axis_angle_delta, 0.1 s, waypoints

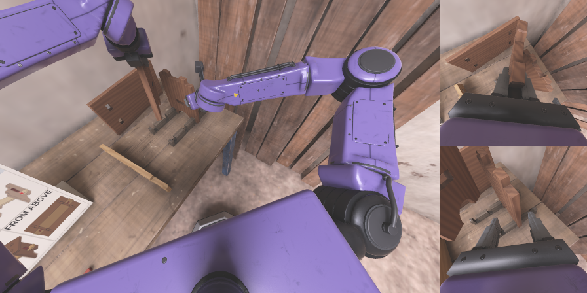R 585 -78 203, 76 14 -63, 20 -98 1, 60. L 646 66 343, 64 4 -77, -1 -100 -5, 22. Base. Head -19 59. Camera 115 -21 603, 49 -17 -86, -32 -95 0

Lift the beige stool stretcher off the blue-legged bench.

right position: 0.0 0.0 0.0; rotation: 0.95 0.01 -0.32 0.3
left position: 0.1 0.3 0.7; rotation: -0.09 0.25 -0.96 2.6; gripper: 0.0
base: 0.0 0.0 -0.1
